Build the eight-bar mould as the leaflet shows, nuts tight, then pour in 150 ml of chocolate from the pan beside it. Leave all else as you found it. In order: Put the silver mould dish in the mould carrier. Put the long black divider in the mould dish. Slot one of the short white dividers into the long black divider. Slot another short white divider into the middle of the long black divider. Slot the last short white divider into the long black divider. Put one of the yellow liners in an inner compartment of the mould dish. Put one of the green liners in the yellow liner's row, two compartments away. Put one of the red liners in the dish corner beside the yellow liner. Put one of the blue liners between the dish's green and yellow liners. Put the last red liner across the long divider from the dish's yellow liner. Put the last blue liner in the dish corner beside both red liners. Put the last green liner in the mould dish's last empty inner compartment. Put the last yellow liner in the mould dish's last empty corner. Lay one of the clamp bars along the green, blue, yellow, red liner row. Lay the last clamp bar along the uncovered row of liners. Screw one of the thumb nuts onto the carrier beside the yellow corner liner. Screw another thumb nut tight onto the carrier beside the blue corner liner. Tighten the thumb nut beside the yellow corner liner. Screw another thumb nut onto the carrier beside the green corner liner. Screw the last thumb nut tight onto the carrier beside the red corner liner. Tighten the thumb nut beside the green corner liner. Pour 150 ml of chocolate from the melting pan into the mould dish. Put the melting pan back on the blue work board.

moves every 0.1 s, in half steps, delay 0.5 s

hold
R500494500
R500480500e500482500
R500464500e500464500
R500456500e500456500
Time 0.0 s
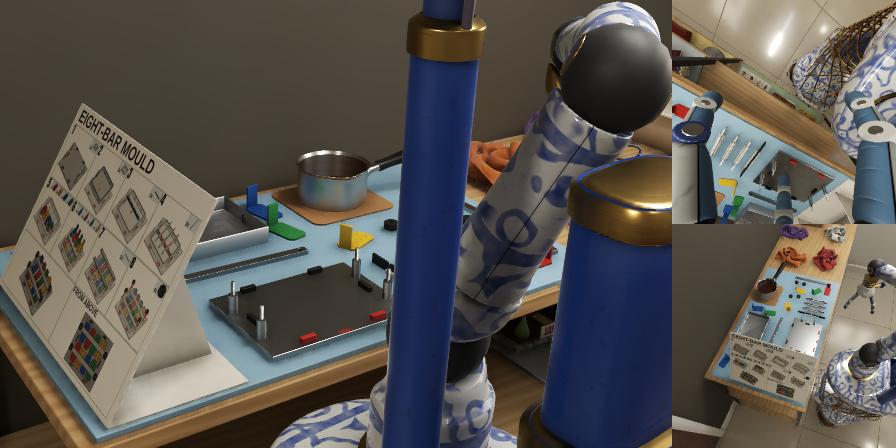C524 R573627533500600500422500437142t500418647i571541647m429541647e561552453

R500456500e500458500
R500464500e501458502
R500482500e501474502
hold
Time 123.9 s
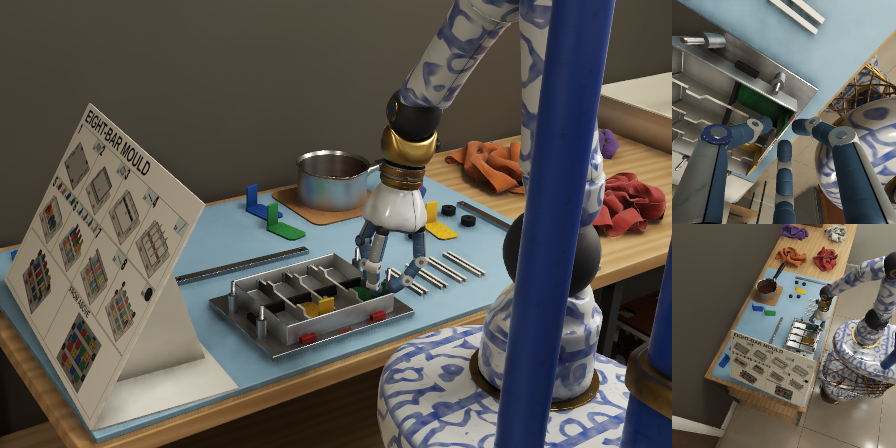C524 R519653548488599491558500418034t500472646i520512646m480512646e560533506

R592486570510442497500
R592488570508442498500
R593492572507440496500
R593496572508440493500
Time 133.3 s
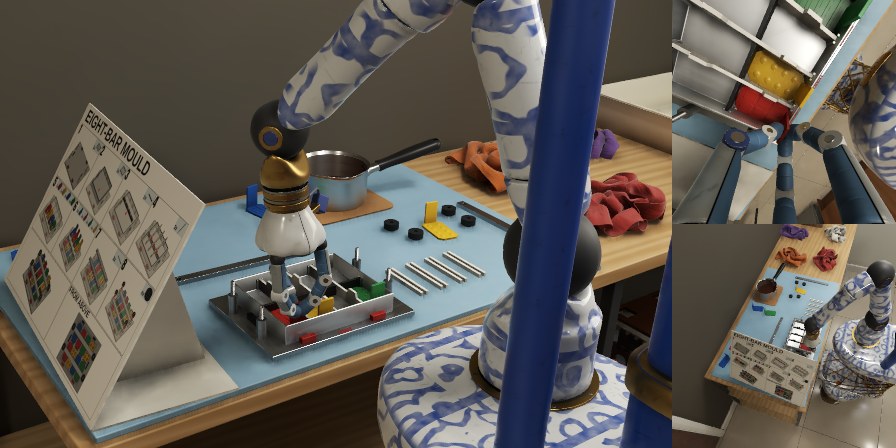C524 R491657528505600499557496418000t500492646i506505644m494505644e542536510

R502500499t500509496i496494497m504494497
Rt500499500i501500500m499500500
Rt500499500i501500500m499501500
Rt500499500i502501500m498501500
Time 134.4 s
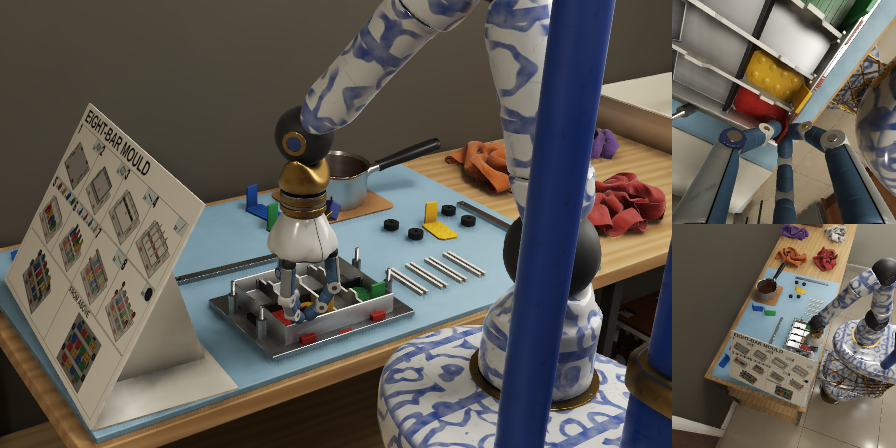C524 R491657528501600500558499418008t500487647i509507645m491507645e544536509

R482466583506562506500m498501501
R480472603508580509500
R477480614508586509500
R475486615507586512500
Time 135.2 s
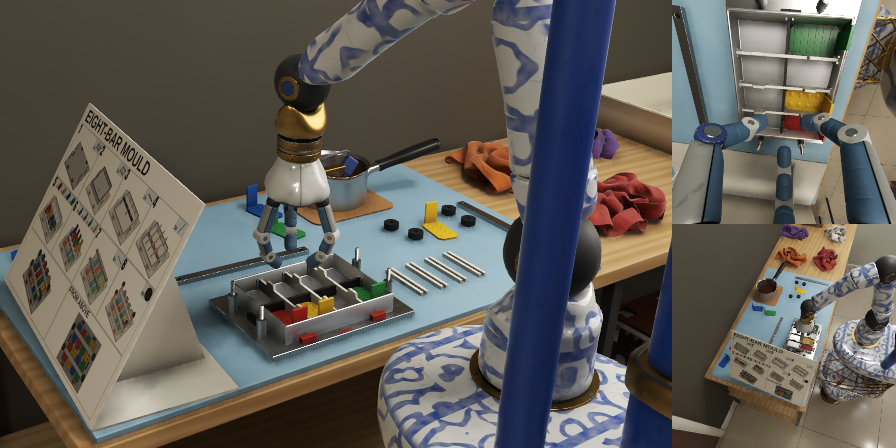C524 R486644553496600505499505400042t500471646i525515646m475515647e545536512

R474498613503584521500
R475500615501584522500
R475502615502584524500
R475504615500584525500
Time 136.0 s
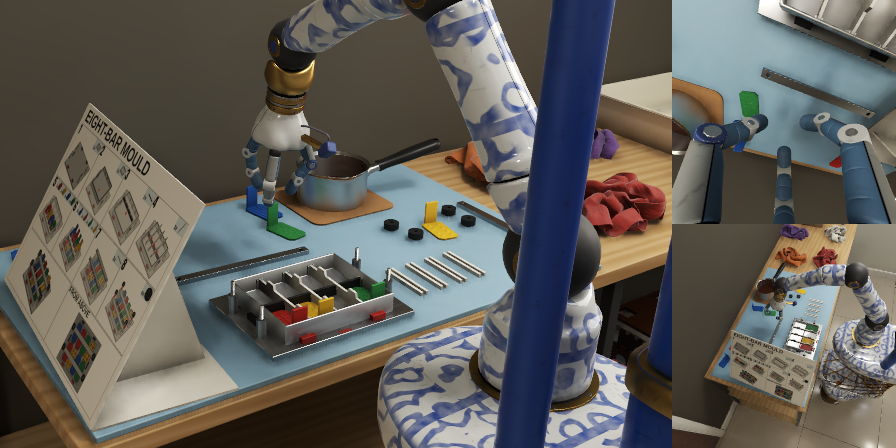C524 R475642604487597519403492475042t500471646i525515646m475515647e527548531

R476528584498558524500
R480532562501538518500
R487532537501520511500
R491528521
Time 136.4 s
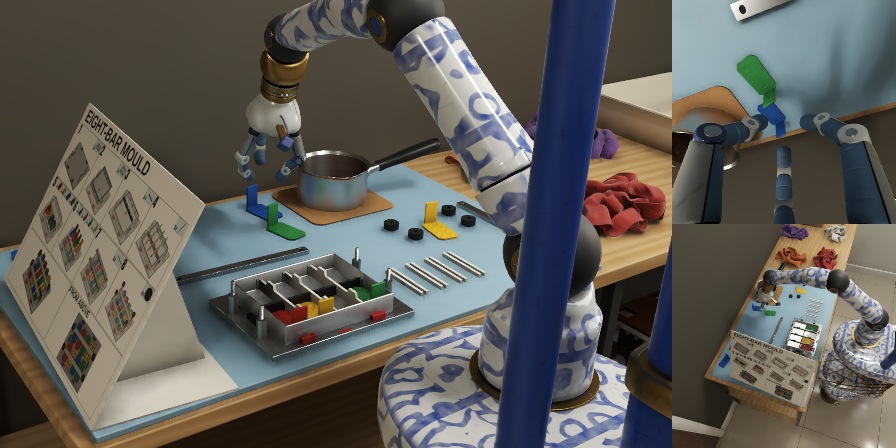C524 R470644629482595526411473536042t500471646i525515646m475515647e519562544

R493518508
hold
hold
hold
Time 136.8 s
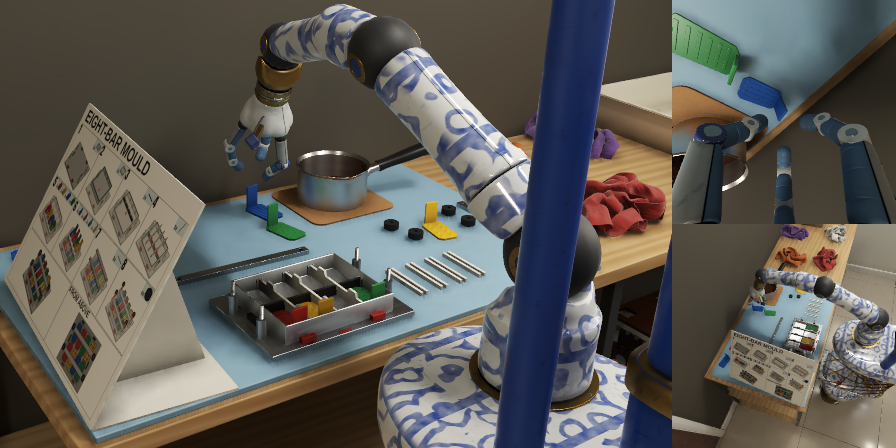C524 R466650643479593530431464563042t500471646i525515646m475515647e515575553

hold
R499512503t500504500i496498500m504497500
R498526505
R498530505t500504500i496497500m504497500
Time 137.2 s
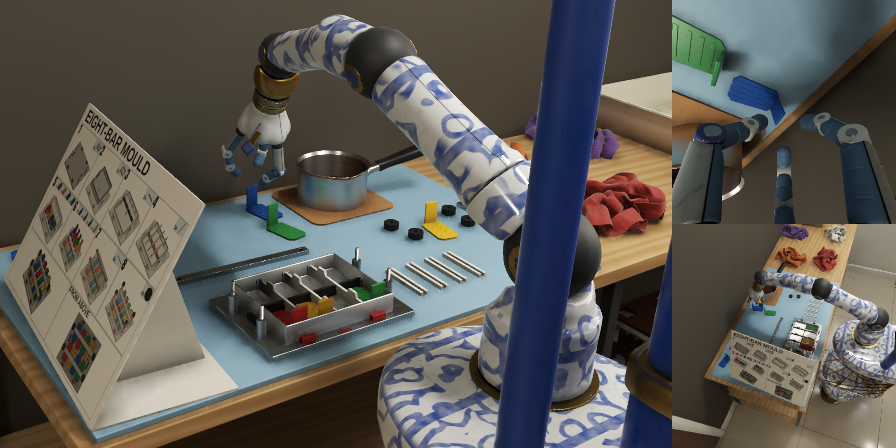C524 R465653644479593531431463562042t500471646i525515646m475515647e515577554

R497526504t500504500i496497500m505497500
R496520505t500504500i496497500m505498500
R496518505t500504500i496498500m505498500
R497512504t500504500i496498500m505497500
R498506501t500504500i496498500m505497500
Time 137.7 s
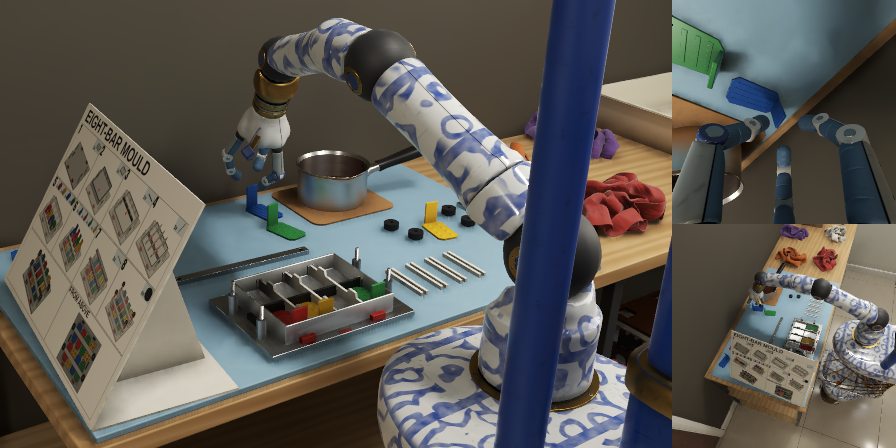C524 R465657645479593531431464562035t500474646i522513646m478513647e515580555

R498504501t500504500i496498500m505497500
Rt500504500i496497500m505497500
Rt500504500i496497500m505497500
Rt500504500i496497500m505497500
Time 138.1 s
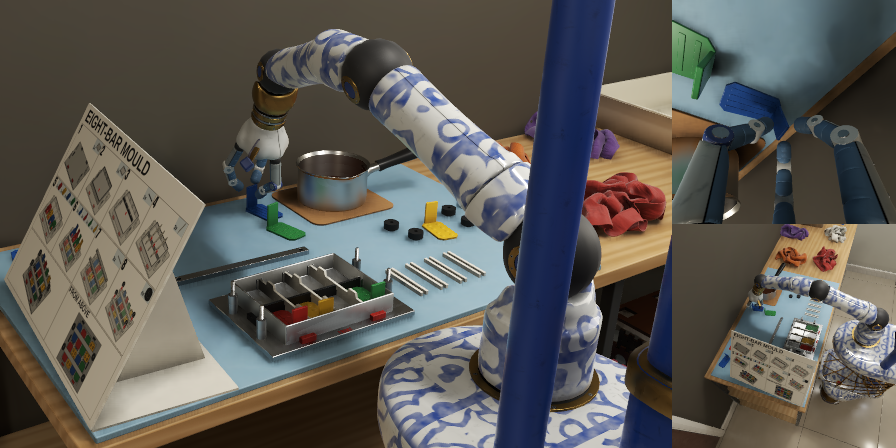C524 R464661646479593531431464562025t500479646i518510646m483510647e514582557

Rt500504500i496498500m505497499
Rt500504500i495498500m505497499
Rt500499500i495498500m505497499
R502496499i495497500
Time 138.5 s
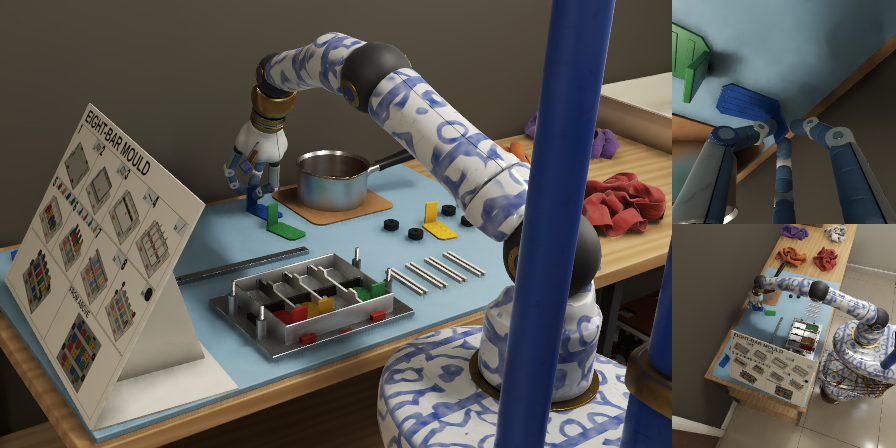C524 R464662646479593531431463562014t500483646i514508647m489507647e514583557

R505480493i495496499
R510460485t500512495i487492491m513492491
R518436471501496497500t500523488i476486479m525486479e505446468
R525422459501488493500t500529482i468483469m533482468
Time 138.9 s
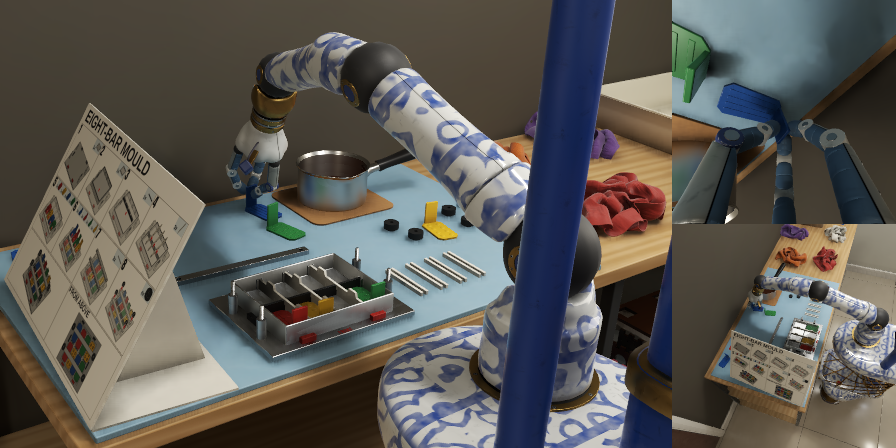C524 R464662646479593531431463562006t500487647i509506647m493505647e514583557

R529418445501464481500
R533422436501440469500i470483471m531482470
R536428420500426463500
R539434410497420463500
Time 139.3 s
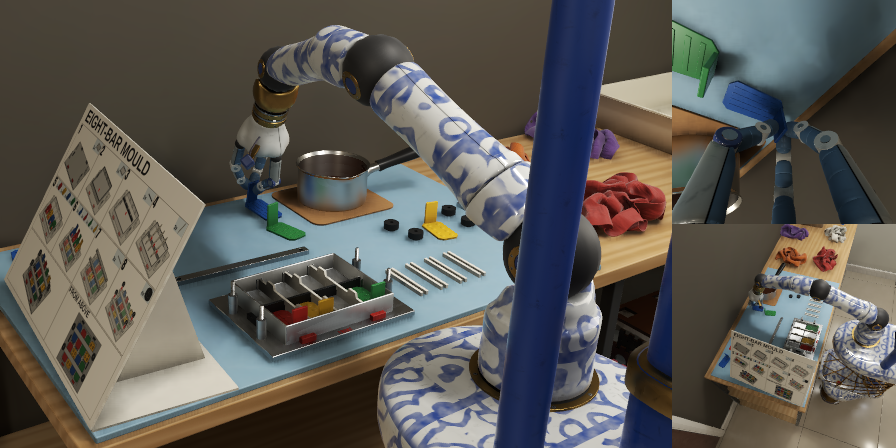C524 R465656644479593531431463562001t500487646i506503646m495502647e515575553

R544444402496416463500
R545456397494414464500
R543468393490414466500
R544476390487414468500
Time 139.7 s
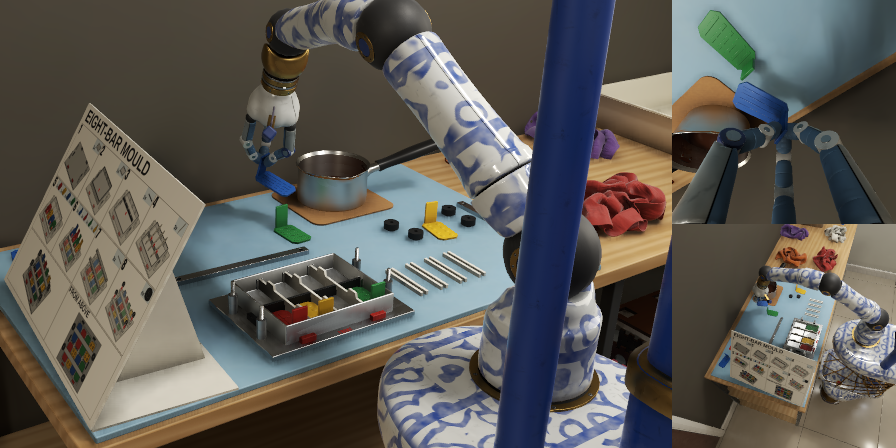C524 R472639631484595527410475535000t500489646i505503645m496502646e521560542

R543486389485414469500
R544494386483412473500
R544502386479412475500
R545510388477412476500
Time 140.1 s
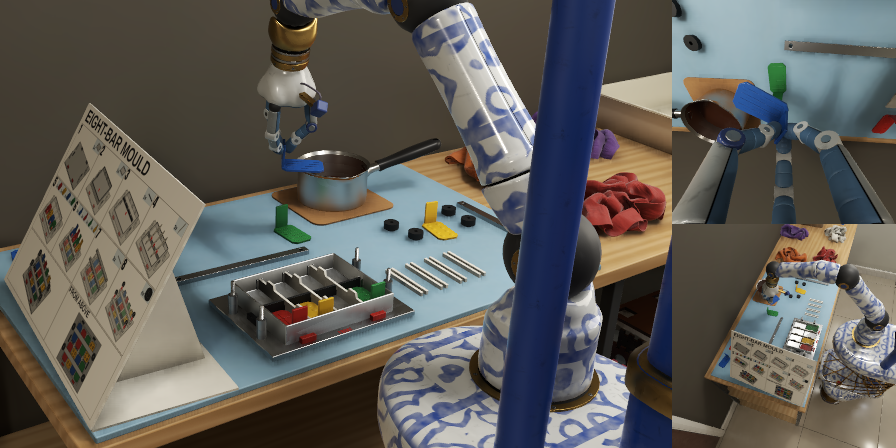C524 R481628609494598518404499473000t500489646i505503645m496502646e530547530

R543518389475412480500
R541524390472414483500
R541532392471414484500
R538540396469418485500
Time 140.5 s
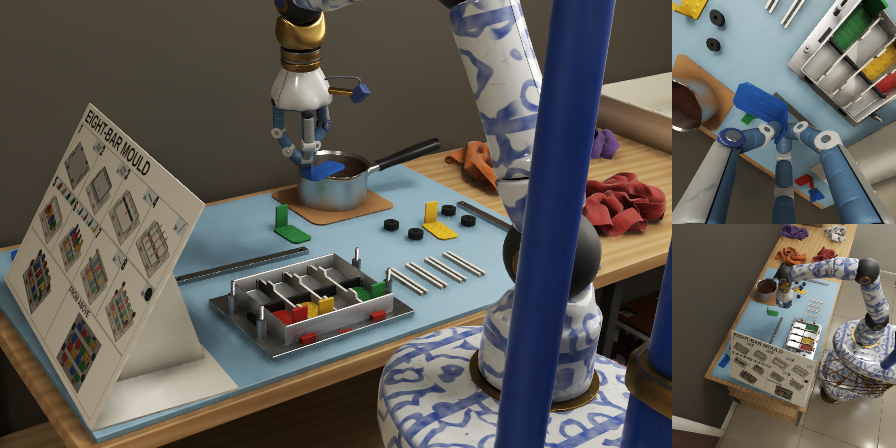C524 R491625584506600508442510419000t500489646i505503645m496502646e541539520

R530542414471430489500
R524542436476444493500
R515540462485468497500
R508532482493488499500
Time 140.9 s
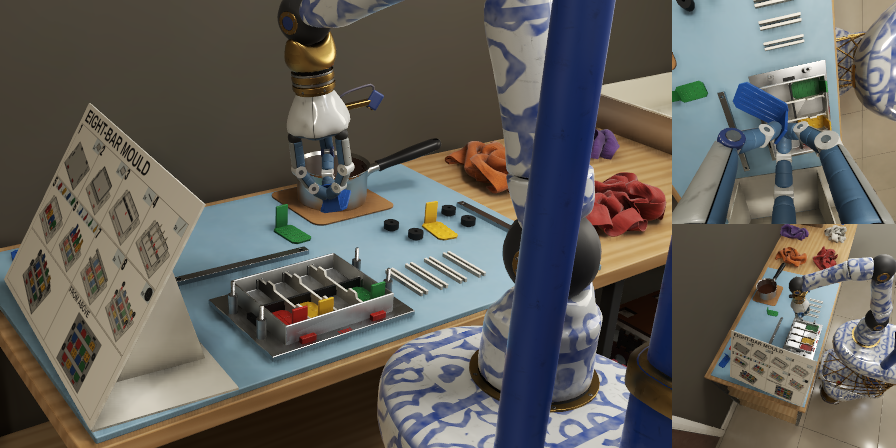C524 R501630559518598498505497400000t500489646i505503645m496502646e548535512

R503518494
hold
hold
hold
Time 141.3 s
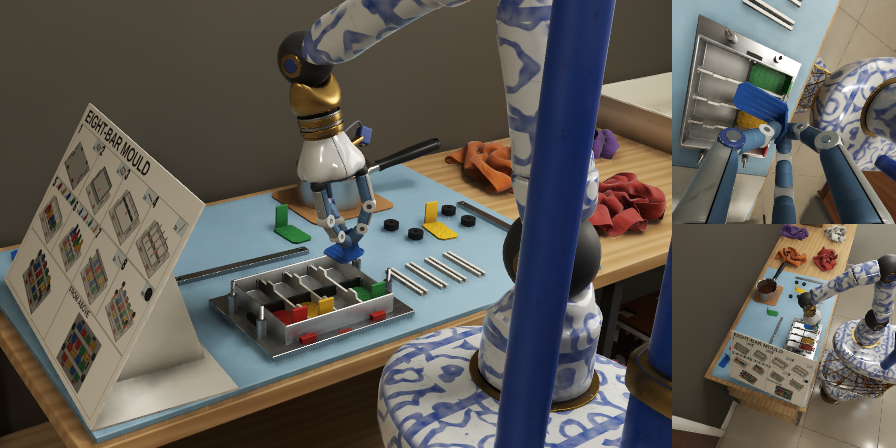C524 R507639542527596491549478416000t500489646i505503645m496502646e548535511

hold
R497508502498502501500
R496516505497504502500
R496518505495504503500
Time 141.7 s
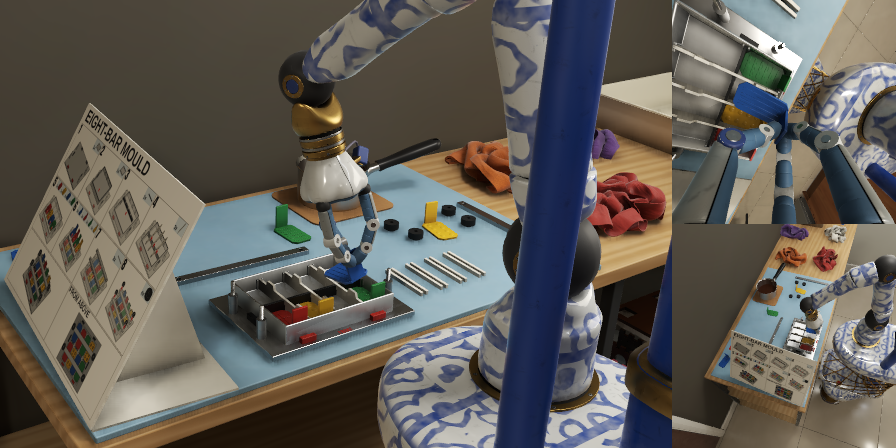C524 R508642541527596489551476417000t500489646i505503645m496502646e547535511

R496516505
R497516502498500501500e484504504
R498518501
R500516500
R500512500
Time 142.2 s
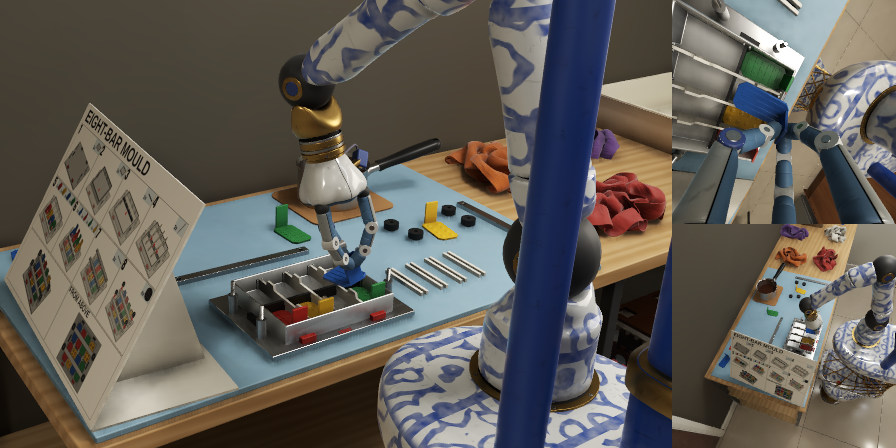C524 R507644541526596487550475417000t500489646i505503645m496502646e545536513

R496510497
R494508497
R494506501
R497506506501500502500
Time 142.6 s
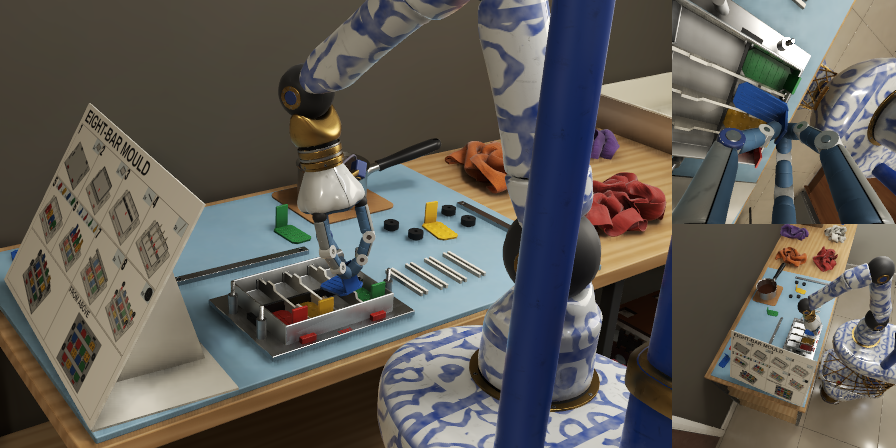C524 R506648541526596486550474417000t500489646i505503645m496502646e542537514

R500508504503500505500
R506512499505498513500
R511516496507496521500
R516518496507496528500
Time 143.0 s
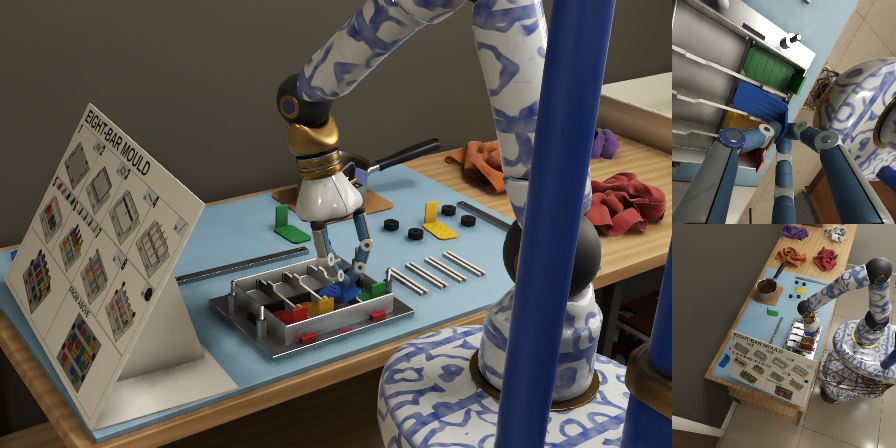C524 R505650541525596486550474417000t500489646i505503645m496502646e541538515

R517520497504496532500
R518520499501498531500
R516516500501500522500e534494499
R510510501501500513500e530498513
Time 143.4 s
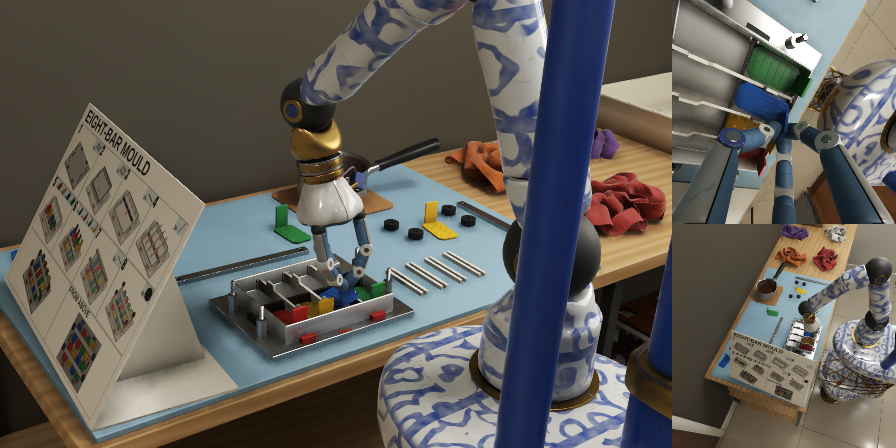C524 R506653542519597488552480417000t500489646i505503645m496503646e544536514

R505506502500500509500e521500513
Ri470483472
hold
hold
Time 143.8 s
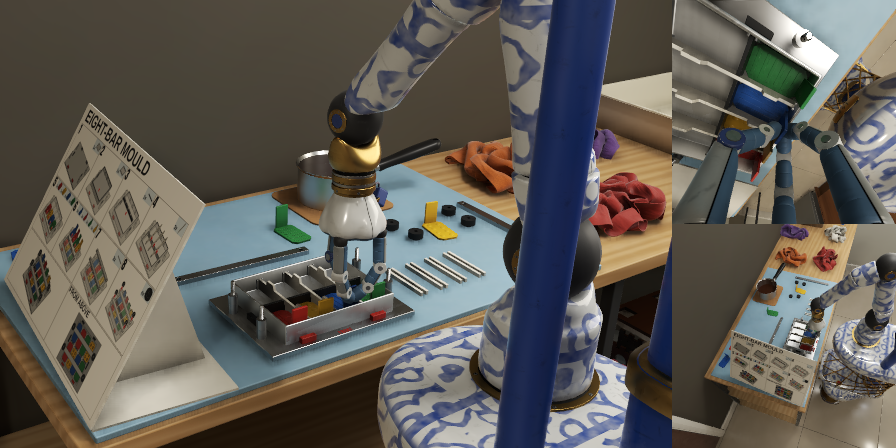C524 R509657541497600491556494418000t500489646i505503645m496502646e553534511

Rt500515492i482490487m519489486
R500502500t500501499i498499499m502499499
Rt500499500i501500500m499500500
Rt500499500i501501500m499500500
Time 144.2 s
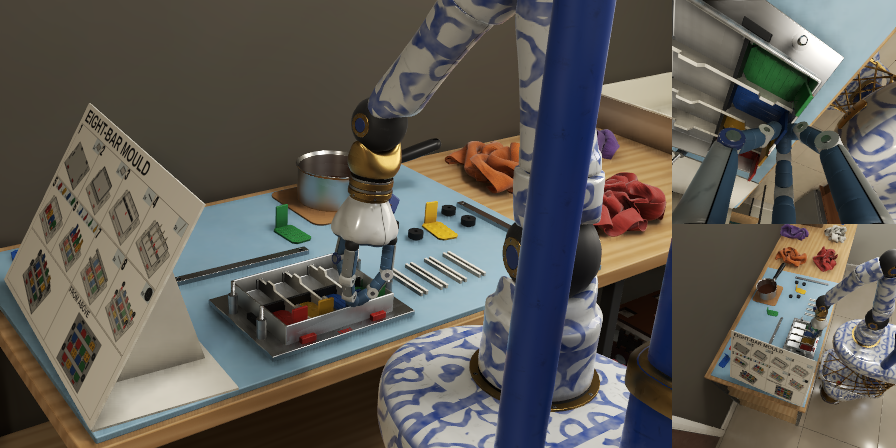C524 R510658541492599492557498418000t500489646i505503645m495502646e556534512

Rt500499500i502501500m499501500
Rt500498499i503501500m498501499
Rt500491500i510505501m490506500
R500498500t500484500i515508502m485508501
R501484502t500484501i520511502m484509501
R501468506t500492500i519511501e520496487
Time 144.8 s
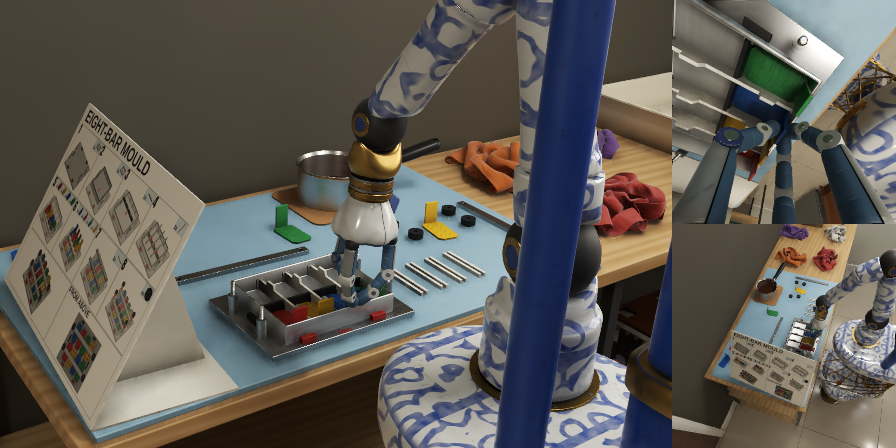C524 R510658541492599492557498418003t500486646i506504645m493504646e556534512

R494462526501500502500t500499500i509505500m494504500e520498498
R478456558503502505500i502501500e512502518
R459462578504502507500
R446472588505502509500
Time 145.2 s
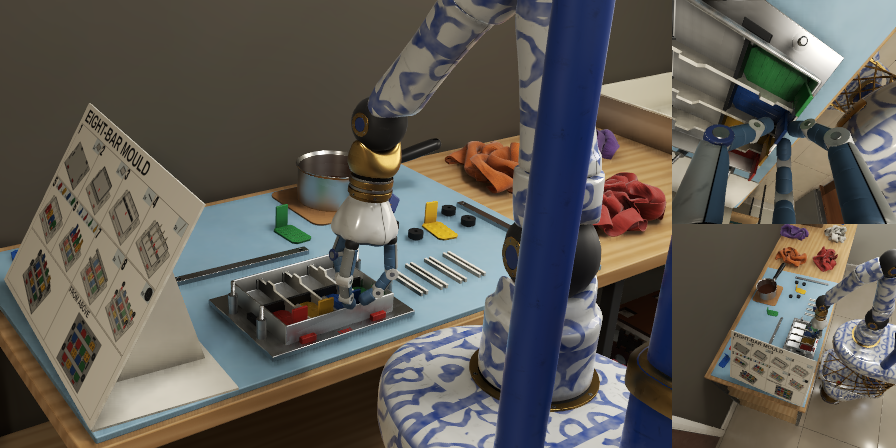C524 R510657541492599492557498418031t500472646i518510646m481511647e556534511

R436480591507504512500
R427484587507504512500
R419488580507502512500
R413492574507504512500
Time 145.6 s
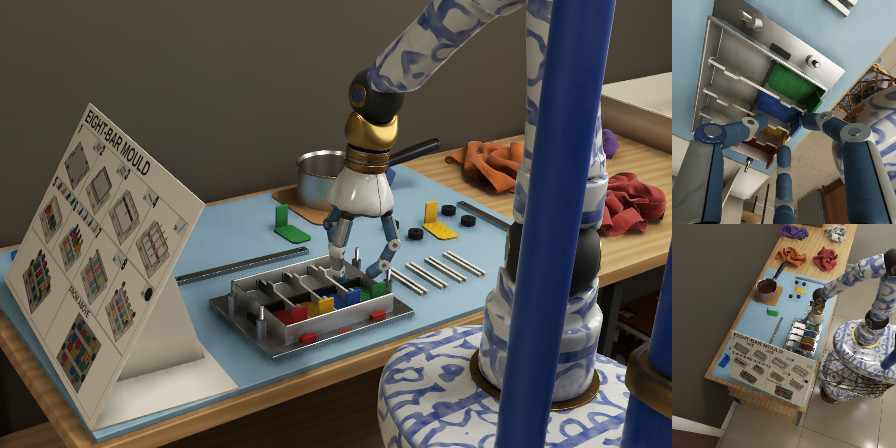C524 R505648552489599494556501417043t500471646i526515646m475514647e560534515

R406494566508504514500
R400496558508504514500
R398500550508504514500
R393500542508502514500
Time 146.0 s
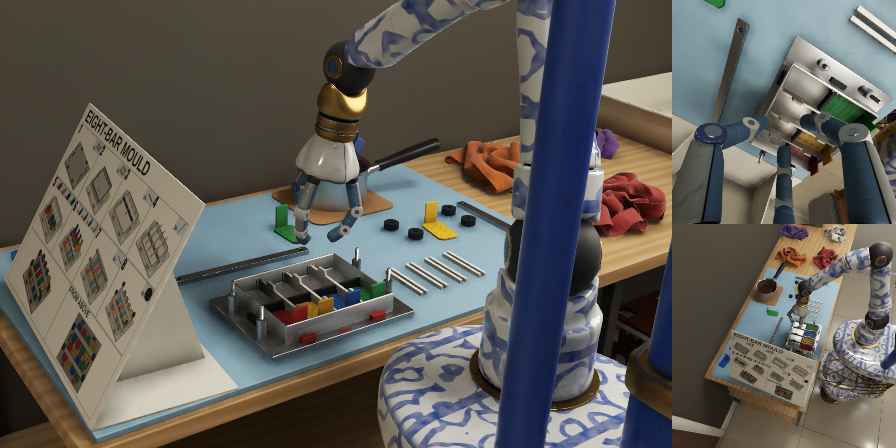C524 R489644571481598498554509416042t500471646i526515646m475515647e558540533

R391502534508502514500
R388506526508504514500
R388508517508504514500
R384510510506502515500
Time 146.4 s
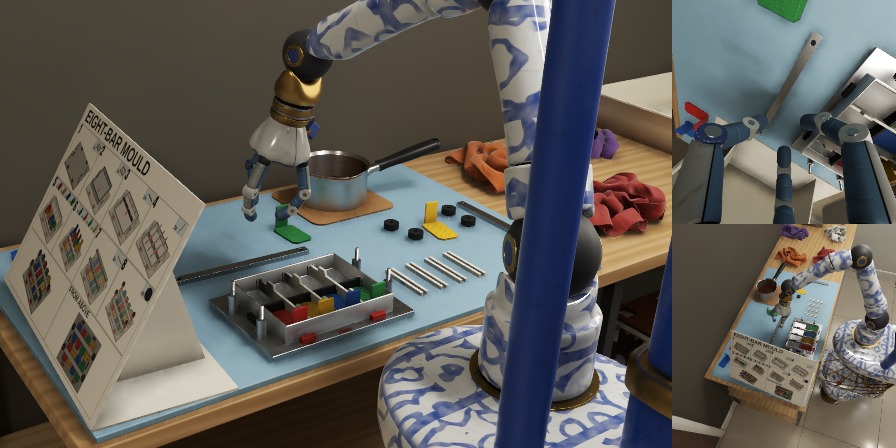C524 R468643585472596502550517415042t500471646i526515646m475515647e549548546

R385514503506502515500
R388518496508504514500
R398522493507504512500
R415528492505502509500
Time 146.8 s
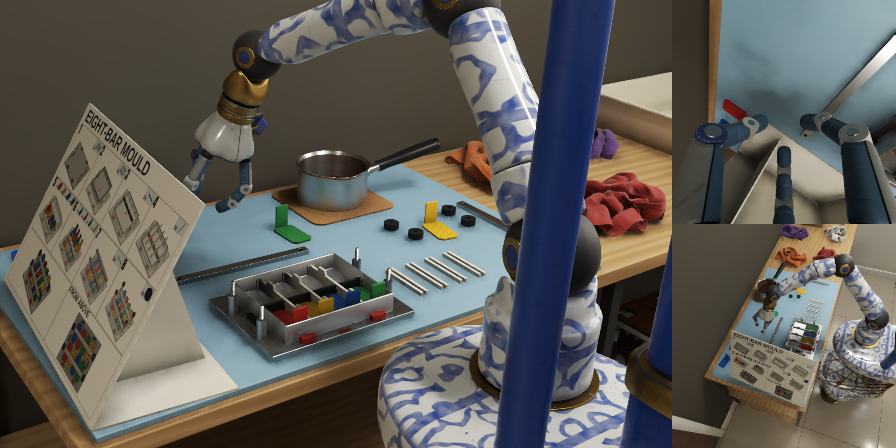C524 R444644591464593507547525415042t500471646i526515646m475515647e536559552

R439530493504500507500
R463528495
R481520499
R493510499
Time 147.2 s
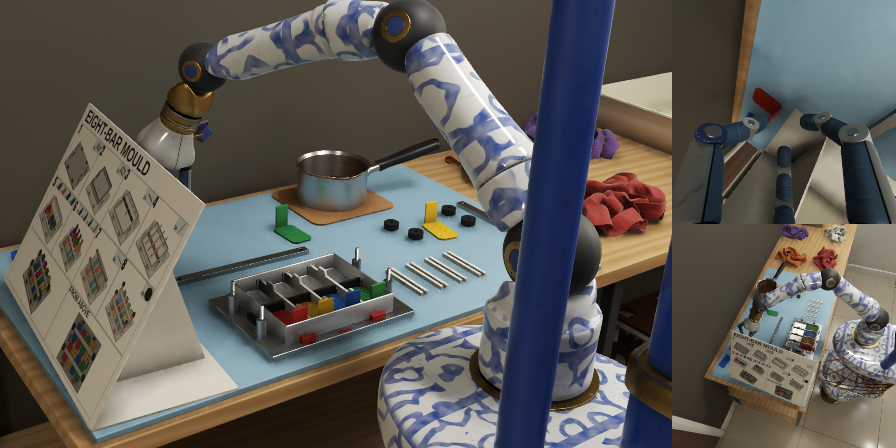C524 R420648592456589511542531415042t500471646i526515646m475515647e520571554

hold
hold
hold
hold
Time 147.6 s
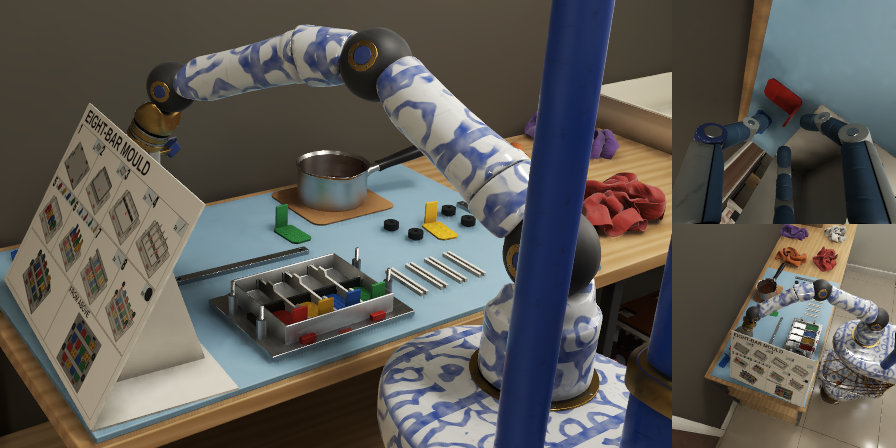C524 R411654592454588512542533415042t500471646i526515646m475515647e513578553

R496512497t500504500i497498500m505497500
R494524494500498500500
R494526494t500504501i496498501
R495520496t500504501i496498501m505497500
R495518498t500505500i496498500m505497500
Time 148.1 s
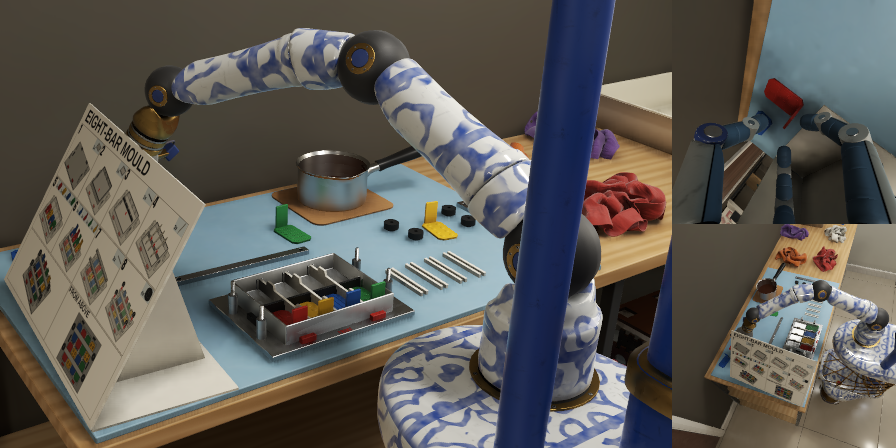C524 R411654591454588512541534416042t500471646i526515646m475515647e513578553

R494516501t500506500i495497500
R497512502t500506500i495497500m505497500
R498506501t500506500i495497500m505497500
R498502501t500506500i495497500m505497500
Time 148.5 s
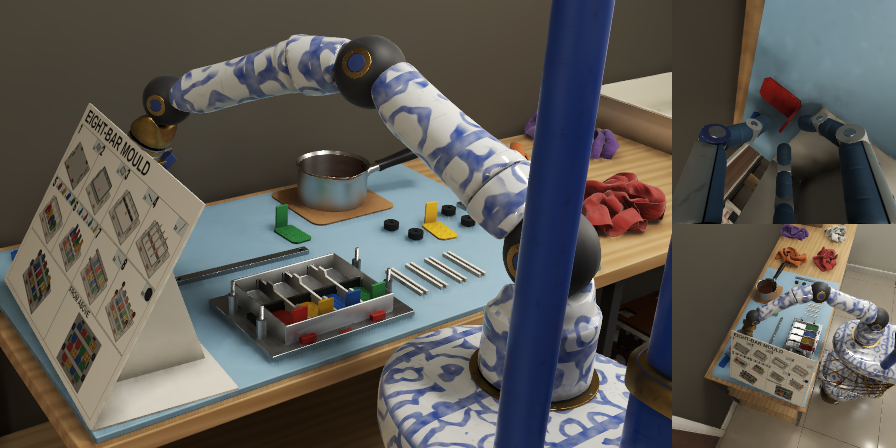C524 R410659590454588512542534416034t500475647i523513647m480512647e511581553

Rt500506500i495497500m505497500
Rt500506500i495497500m505497500
Rt500506500i495497500m505497500
Rt500501499i494497499m501499499
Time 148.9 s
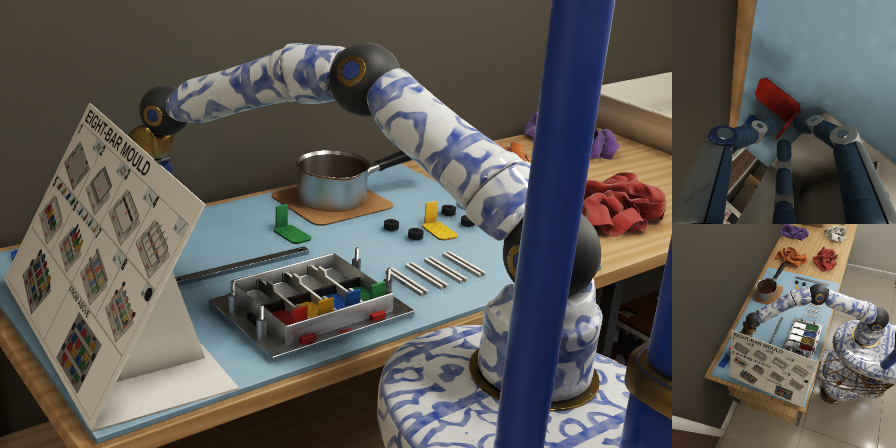C524 R408662591454588512542534416021t500482647i517510647m485509647e510583553

Ri494496499
R500500500500498500500i494495499
Ri495496499
Rt500508497i493495495m508495496
